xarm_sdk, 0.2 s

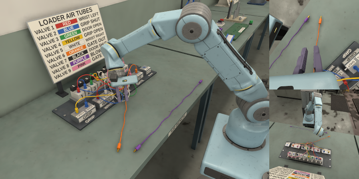R 532 216 988, -38 41 -83, 73 68 0, 19. Base. Camera 160 735 1472, 42 -71 -57, -87 -49 -3
arm.set_servo_cartesian([531.6, 215.6, 988.5, -180.0, -33.7, 132.7])
arm.set_gripper_position(219)
base.move(0.0, 0.0, 0.0)

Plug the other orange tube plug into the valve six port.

arm.set_servo_cartesian([524.2, 241.6, 970.7, -180.3, -39.8, 126.4])
base.move(0.0, -0.1, 0.0)
